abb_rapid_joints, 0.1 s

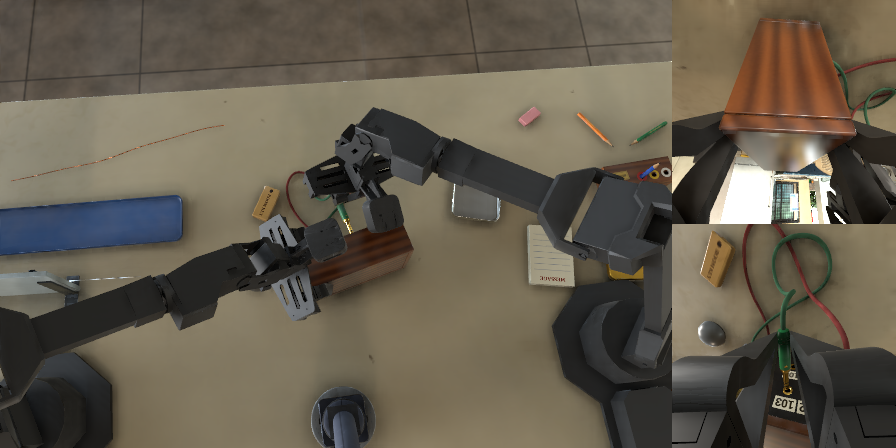R joints 52 29 75 14 70 -148, 339 -41 90, -12 22 -97, 25 -94 -25, 10. L joints 68 12 106 9 30 -15, 229 3 96, 12 -52 -84, 97 23 0, 58. Camera 23 6 972, 30 -4 -95, -13 -99 0
T_ROB_R: MoveAbsJ [51.7,29.1,75.1,14.2,70.2,-147.6], vmax, fine, tool0;
T_ROB_R: g_MoveTo 10.1;
T_ROB_L: MoveAbsJ [68.2,12.4,105.6,9.2,30.0,-15.4], vmax, fine, tool0;
T_ROB_L: g_MoveTo 57.8;

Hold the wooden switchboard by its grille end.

T_ROB_R: MoveAbsJ [51.9,28.4,76.4,14.3,69.6,-147.5], vmax, fine, tool0;
T_ROB_R: g_MoveTo 0.1;
T_ROB_L: g_MoveTo 47.8;
